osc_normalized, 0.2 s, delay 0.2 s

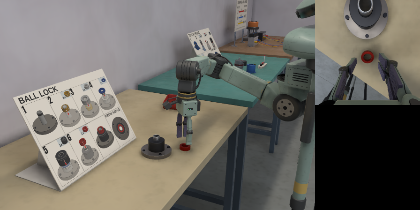R 456 358 910, 0 0 -100, 84 -54 0, 58. Base. Camera -257 1260 1423, 65 -69 -32, -73 -69 0

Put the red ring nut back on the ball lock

[0.000, 0.000, 0.000, 0.000, 0.000, 0.000, 0.03, 0.000, 0.000, 0.000]
